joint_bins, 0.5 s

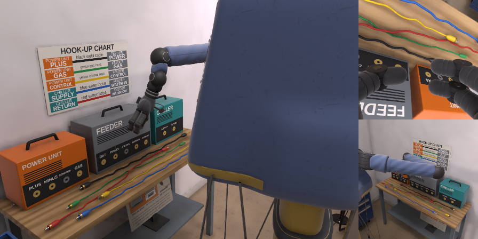R joints 67 69 -77 138 -69 -27 52, 582 -283 257, 37 20 -91, -18 97 14, 28, tips 0 -26 159, 15 25 160, -15 25 160. Torso joints 870. Base. Camera -77 784 719, 36 -88 -31, -93 -38 -1

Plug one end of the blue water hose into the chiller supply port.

119 142 126 121 127 124 184 48 128 128 128 128 128 128 128 128 128 128 128 128 128
